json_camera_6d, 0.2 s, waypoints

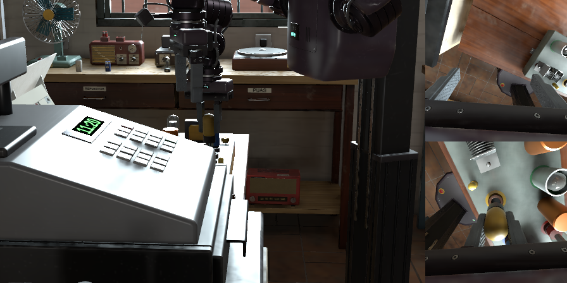R -8 -34 1718, 1 97 25, -95 -7 32, 29. L -46 -99 1343, 0 97 26, -28 -24 93, 110. Base. Camera 561, 0 -97 -26
{"right": {"position": [-0.008, -0.034, 1.718], "rotation": [-0.326, 0.244, -0.913, -0.945, -0.070, 0.319], "gripper": 0.029}, "left": {"position": [-0.046, -0.099, 1.343], "rotation": [-0.961, 0.075, -0.267, -0.277, -0.244, 0.929], "gripper": 0.110}, "base": [0.000, 0.000, 0.000]}

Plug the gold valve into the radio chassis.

{"right": {"position": [-0.008, -0.030, 1.720], "rotation": [-0.326, 0.245, -0.913, -0.945, -0.070, 0.319], "gripper": 0.017}, "left": {"position": [-0.046, -0.099, 1.343], "rotation": [-0.961, 0.075, -0.267, -0.277, -0.244, 0.929], "gripper": 0.110}, "base": [0.000, 0.000, 0.000]}
